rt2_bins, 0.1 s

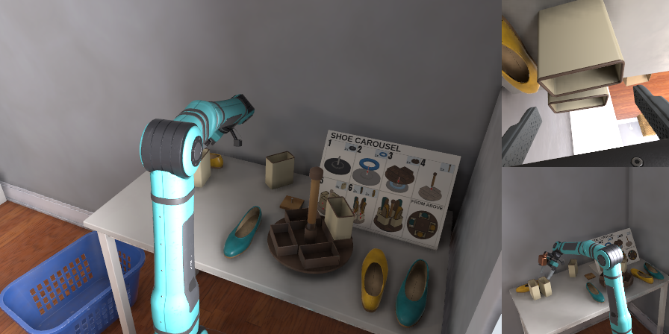R 703 113 161, 7 67 -74, -99 10 0, 102. Camera -599 -334 925, 83 17 -53, 20 -98 0

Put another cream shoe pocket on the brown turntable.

0 128 129 124 128 128 128 20
